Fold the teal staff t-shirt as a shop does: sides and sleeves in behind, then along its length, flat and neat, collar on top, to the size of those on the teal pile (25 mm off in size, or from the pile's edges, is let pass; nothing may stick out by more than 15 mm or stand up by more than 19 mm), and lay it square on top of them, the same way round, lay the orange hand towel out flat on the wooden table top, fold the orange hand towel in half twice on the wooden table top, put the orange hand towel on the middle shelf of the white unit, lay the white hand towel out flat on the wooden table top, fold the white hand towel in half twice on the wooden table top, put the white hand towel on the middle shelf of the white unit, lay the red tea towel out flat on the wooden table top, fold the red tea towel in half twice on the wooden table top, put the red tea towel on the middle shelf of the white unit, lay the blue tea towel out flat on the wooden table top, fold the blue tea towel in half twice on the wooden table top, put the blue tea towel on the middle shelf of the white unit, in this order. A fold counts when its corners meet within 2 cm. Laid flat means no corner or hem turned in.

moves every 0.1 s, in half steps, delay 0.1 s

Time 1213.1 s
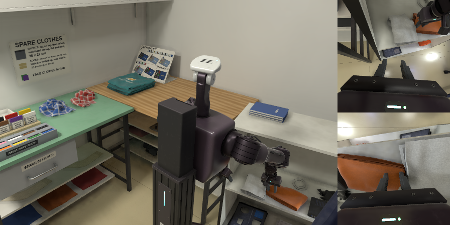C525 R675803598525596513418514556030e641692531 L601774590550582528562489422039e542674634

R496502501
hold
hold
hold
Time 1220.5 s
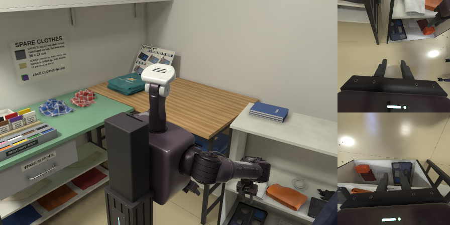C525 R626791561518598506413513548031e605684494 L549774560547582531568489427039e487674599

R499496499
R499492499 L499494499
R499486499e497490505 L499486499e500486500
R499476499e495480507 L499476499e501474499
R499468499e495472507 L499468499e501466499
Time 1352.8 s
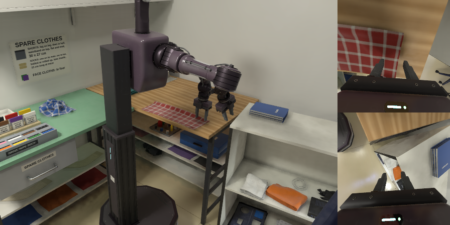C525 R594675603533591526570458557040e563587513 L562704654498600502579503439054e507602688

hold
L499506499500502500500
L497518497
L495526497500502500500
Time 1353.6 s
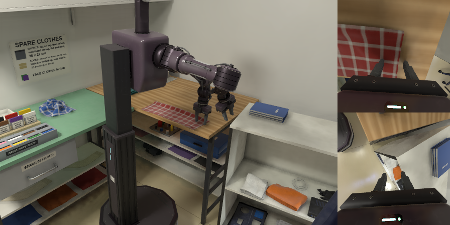C525 R594675602533591526570458557040e563587513 L561713653497600502576503435050e507607684

L497514500
hold
L496502501500502500494
L494502502
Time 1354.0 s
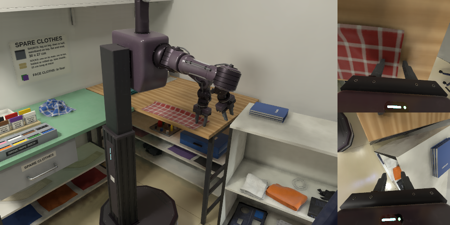C525 R594675603533591526570458557040e563587513 L561714653497600502576503435044e507608683

L493500504500500500494
L490500506
L491500505501500501492
L491500505
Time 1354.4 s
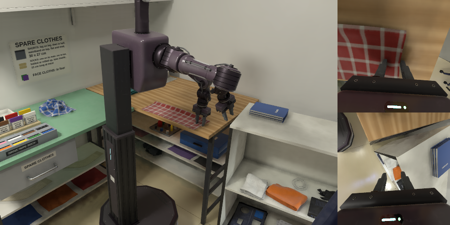C525 R594675603533591526570458557040e563587513 L560714654496600503576505435030e507608684

L493500504500500500494
L491500505501500501500
L491500505501500501494
L491500505501500501500
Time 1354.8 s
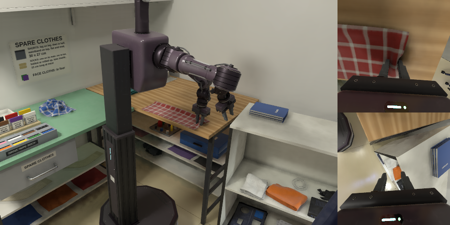C525 R594675603533591526570458557040e563587513 L559714655495600504576506435018e507608684

L491502505501500501494
L491500505503500503500
L491500505503500503494
L491500505504500504494
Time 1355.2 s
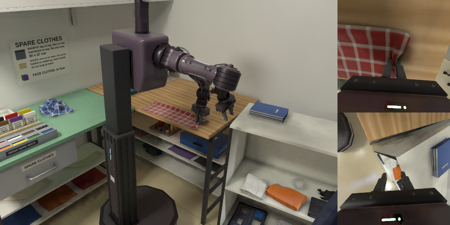C525 R594675602533591526570458557040e563587513 L558714656494600505576508435007e507608684

L490500506505500506500
L493500504504500504500
hold
hold
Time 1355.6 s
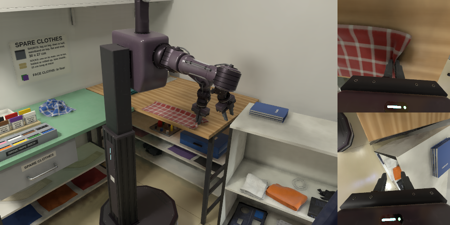C525 R594675602533591526570458557040e563587513 L558714656491599508575512435007e508608681

hold
hold
L494492502500498497500
L493482507
L491468508499498496500e495476528
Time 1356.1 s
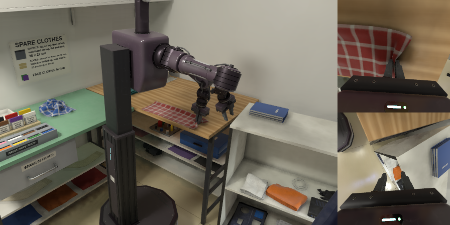C525 R594675603533591526570458557040e563587513 L557712657492599508576511436007e507607684

L488458508496496493500
R497498500 L485452510496494493500
L484452512496496493500
L479452516496498493500
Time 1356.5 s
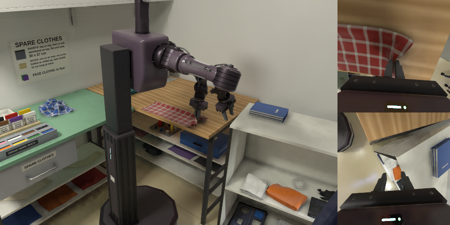C525 R594675603533591526570458557040e563588513 L554702659498600505578504438007e504600695

L476452518496500493500
L472450522498500491500
L467448526498500491500
L464448529498500491500
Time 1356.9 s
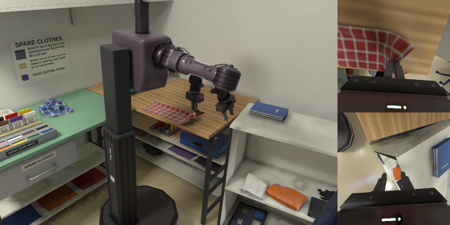C525 R594675603533591526570458557040e563588513 L549692664504600503579499438007e495594707

L461452529498500491500
L460458530496500490500
L458462532495500491500
L455464534496502493500e438478542
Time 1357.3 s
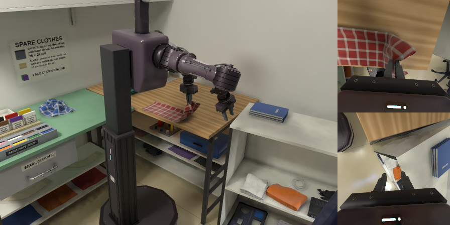C525 R594675603533591526570458557040e563588513 L539682671512599500578491438007e483589718

L452464537496502493500e433476538
L451466538495500491500e421480538
L449468539495500491500
L448472541495502491500
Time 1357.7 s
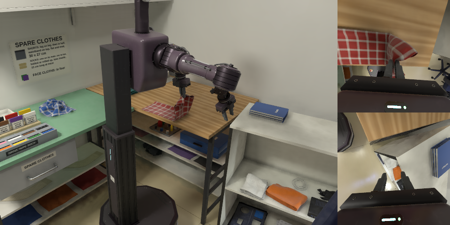C525 R594675603533591526570458557040e563587513 L529674680519598497577483438007e465585727

L446476542495502491500
L448482541496500490500
L448490538495500491500
L448498538495500494500
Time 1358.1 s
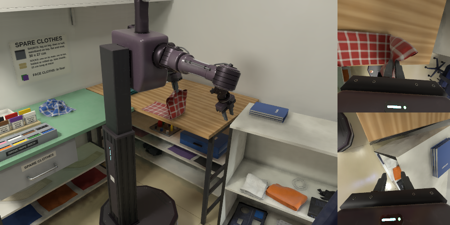C525 R594675603533591526570458557040e563587513 L518671689525596493575476438007e442584731

L448506538495500497500
L449514539495502497500
L448520538493502498500
L448524538493500498500
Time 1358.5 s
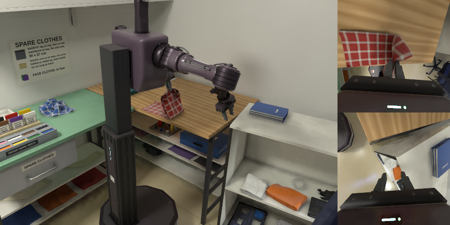C525 R594675603533591526570458557040e563587513 L508674697527596489574472439007e423586728

L450526537495500497500
L451528535495500497500
L457530533495500497500
L461530529495500497500
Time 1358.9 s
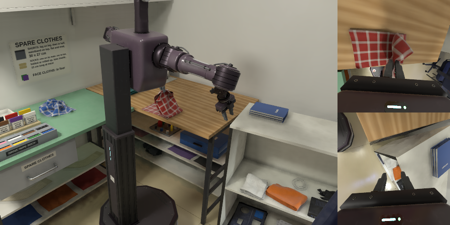C525 R594675603533591526570458557040e563587513 L497681705529594484573467440007e409587723

L464528526494500500500
L467530524
L470532521499500501500
L472532520499500501500
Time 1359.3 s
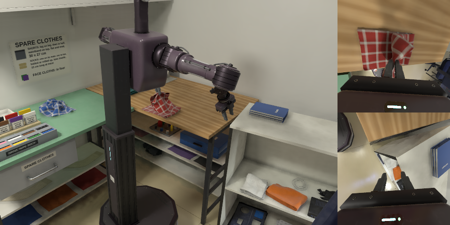C525 R594675603533591526570458557040e563587513 L491688711529594481573466441007e405588721

L473534518497500503500
L476536516
L479536513499500501500
L484530509499500501500
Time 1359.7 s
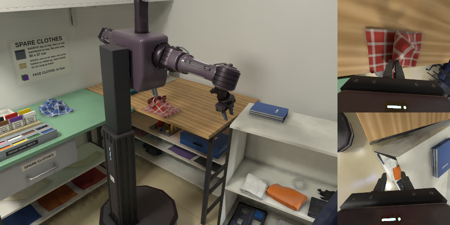C525 R594675603533591526570458557040e563587513 L486695714528594480573466441007e405589721

L490522506
L494510502
hold
hold
